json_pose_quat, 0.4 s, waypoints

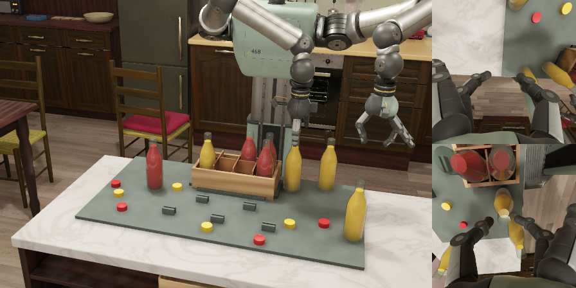R 396 140 207, -3 0 -100, -100 2 3, 36, tips 0 -28 145, 23 102 129, 0 26 147, -23 100 131. L 481 382 265, 0 -1 -100, -3 -100 1, 45, tips 0 32 145, 23 -100 131, 0 -31 147, -23 -100 131. Base. Camera 1870 228 824, -89 -22 -41, -25 97 1
{"right": {"position": [0.396, 0.140, 0.207], "rotation": [0.011, 0.698, -0.716, -0.010], "gripper": 0.036, "thumb": [0.000, -0.028, 0.145], "index": [0.023, 0.102, 0.129], "middle": [0.000, 0.026, 0.147], "ring": [-0.023, 0.100, 0.131]}, "left": {"position": [0.481, 0.382, 0.265], "rotation": [0.006, 1.000, -0.016, -0.002], "gripper": 0.045, "thumb": [0.000, 0.032, 0.145], "index": [0.023, -0.100, 0.131], "middle": [0.000, -0.031, 0.147], "ring": [-0.023, -0.100, 0.131]}, "base": [0.000, 0.000, 0.000]}

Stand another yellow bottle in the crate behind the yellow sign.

{"right": {"position": [0.395, 0.140, 0.188], "rotation": [0.012, 0.698, -0.716, -0.010], "gripper": 0.022, "thumb": [0.000, -0.021, 0.145], "middle": [0.000, 0.018, 0.147], "ring": [-0.023, 0.103, 0.130]}, "left": {"rotation": [0.005, 1.000, -0.016, -0.002], "index": [0.023, -0.103, 0.128], "ring": [-0.023, -0.104, 0.128]}}
